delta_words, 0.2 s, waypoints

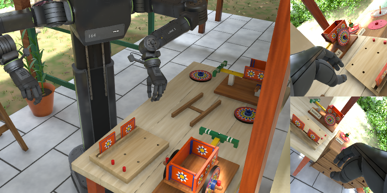R -387 620 955, 0 100 0, 79 0 -61, 19, tips 13 23 105, 20 55 106, 6 55 106, -8 34 55, -18 33 50. L 24 690 1078, -16 98 -13, -52 3 86, 17, tips 13 -24 104, 20 -54 105, 5 -54 105, -8 -34 55, -18 -33 50. Base. Camera 872, 0 54 84, 100 0 0

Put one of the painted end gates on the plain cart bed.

R right 0 close 1t500499500i500500500r500500499l500500500 L left 45 down 14 near 19 ccw 9 tipleft 1 open 1t500501500m500500500r500500500l499500499
